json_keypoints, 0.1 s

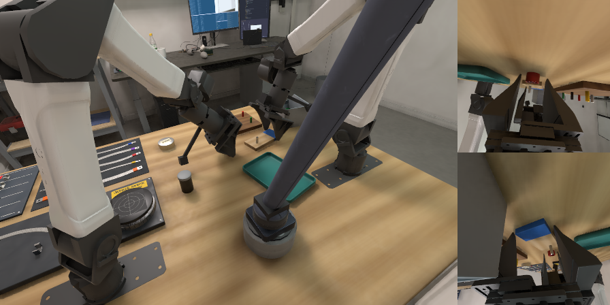R 299 -229 15, 2 42 -91, -100 8 1, 73. L 282 -53 17, -6 -69 -72, 100 -9 1, 46. Camera -192 159 385, 74 -33 -59, -45 -89 -6
{"right": {"points": [296.1, -279.6, 124.2, 345.5, -232.8, 14.9, 252.6, -225.3, 15.9]}, "left": {"points": [288.7, 30.2, 103.1, 314.7, -56.2, 17.3, 249.0, -50.1, 16.6]}}

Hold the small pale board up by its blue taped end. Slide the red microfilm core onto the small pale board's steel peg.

{"right": {"points": [296.0, -279.6, 123.6, 344.3, -232.7, 14.4, 253.6, -225.4, 15.4]}}
